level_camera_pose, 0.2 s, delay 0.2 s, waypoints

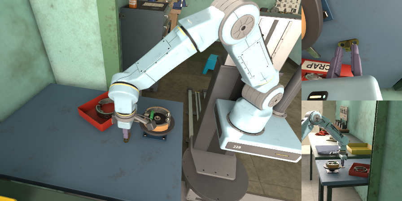R -61 464 404, -1 100 0, -16 0 -99, 20. Camera 1273, 3 61 79, 100 -6 0
R485616351499600500484500401020

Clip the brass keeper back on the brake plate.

R485617352499600499484499401020
